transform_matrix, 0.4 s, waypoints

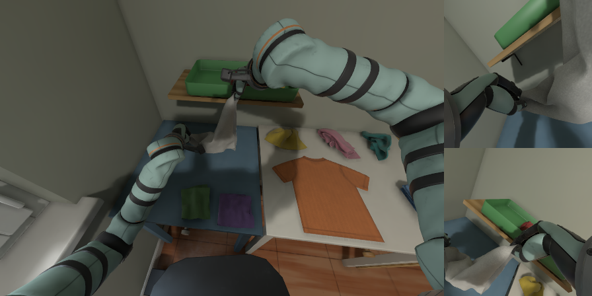R 533 -63 1128, 21 23 -95, 98 -4 21, 0, tips 13 39 102, 18 45 105, 3 45 104. L 550 101 952, 44 -16 -88, -89 -22 -41, 0, tips 13 -35 103, 19 -47 105, 4 -46 104. Base. Head -3 41. Camera 149 -4 1353, 65 -4 -76, -5 -100 1
right matrix: -0.006 0.977 0.213 0.533 0.972 -0.044 0.229 -0.063 0.233 0.208 -0.950 1.128; gripper: 0.000; thumb: 0.013 0.039 0.102; index: 0.018 0.045 0.105; middle: 0.003 0.045 0.104
left matrix: 0.132 -0.886 0.444 0.550 -0.961 -0.224 -0.161 0.101 0.242 -0.406 -0.881 0.952; gripper: 0.000; thumb: 0.013 -0.035 0.103; index: 0.019 -0.047 0.105; middle: 0.004 -0.046 0.104
base: 0.000 0.000 0.000
head: -0.049 0.719

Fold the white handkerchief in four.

right thumb: 0.014 0.048 0.098; index: 0.017 0.036 0.101; middle: 0.004 0.042 0.103
left matrix: 0.144 -0.884 0.445 0.544 -0.960 -0.235 -0.155 0.072 0.241 -0.405 -0.882 0.920; thumb: 0.014 -0.049 0.097; index: 0.017 -0.037 0.101; middle: 0.003 -0.043 0.103
